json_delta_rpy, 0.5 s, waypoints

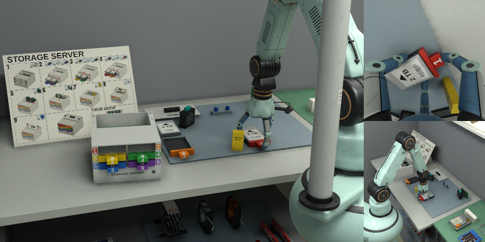R 359 -101 28, 0 0 -100, -9 100 0, 78, tips 0 -47 146, 41 23 146, -40 24 146. Base. Camera -543 1053 763, 67 -61 -43, -66 -75 2

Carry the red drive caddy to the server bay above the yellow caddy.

{"arm": {"position": {"x": 0.0, "y": 5.8, "z": 36.2}, "rotation": {"roll": 0.0, "pitch": 0.2, "yaw": 0.0}, "grip": 0.43, "thumb": {"thumb_x": 0.0, "thumb_y": 12.9, "thumb_z": -2.0}, "index": {"index_x": -15.6, "index_y": -8.0, "index_z": -3.0}, "middle": {"middle_x": 15.6, "middle_y": -10.4, "middle_z": -3.0}}, "base": {"forward": -0.1, "left": 0.0, "turn_left": 0.0}}
